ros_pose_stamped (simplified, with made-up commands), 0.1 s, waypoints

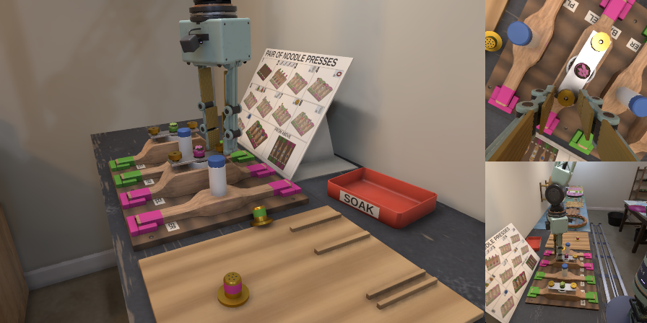R 649 -33 97, 0 0 -100, -39 92 0, 40. Camera 398 -697 329, 38 85 -37, 90 -42 -3
pose: {position: {x: 0.6494, y: -0.0335, z: 0.0972}, orientation: {x: -0.196, y: 0.981, z: 0.001, w: 0.000}}
gripper: {position: 0.0400}

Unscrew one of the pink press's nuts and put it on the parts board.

pose: {position: {x: 0.6489, y: -0.0334, z: 0.0973}, orientation: {x: -0.201, y: 0.980, z: 0.000, w: 0.002}}
gripper: {position: 0.0160}
